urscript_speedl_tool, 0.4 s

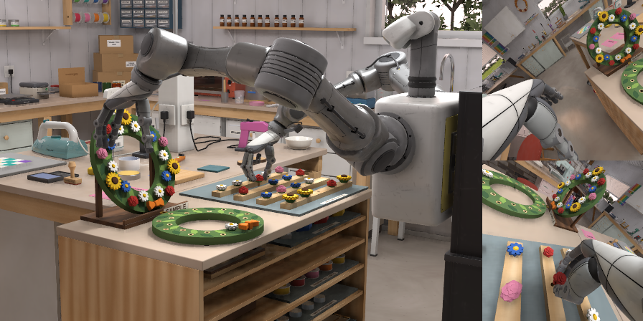R 60 495 2332, 0 100 0, -95 0 -30, 21, tips 15 32 134, 26 69 135, 6 69 135, -11 44 66. L -239 269 1595, 0 100 0, 84 0 -54, 104, tips 9 10 133, 25 -112 135, 6 -113 135, -11 -113 131. Base. Camera 1421, 0 19 98, 100 -1 0

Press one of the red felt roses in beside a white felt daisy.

speedl(in_tool([0.100, 0.055, -0.070, 0.00, 0.00, 0.00]), a=5) # right
rq_move(238) # right
set_thumb([0.000, 0.005, -0.002]) # right
set_index([0.000, -0.003, -0.001]) # right
set_middle([0.000, 0.000, 0.000]) # right
set_ring([0.000, 0.003, -0.010]) # right
speedl(in_tool([0.001, 0.000, 0.000, 0.00, 0.00, 0.00]), a=5) # left
rq_move(0) # left
set_thumb([0.000, 0.000, 0.000]) # left
set_index([0.000, 0.000, 0.000]) # left
set_middle([0.000, 0.000, 0.000]) # left
set_ring([0.000, 0.000, 0.000]) # left
set_base([0.000, 0.000, 0.000])
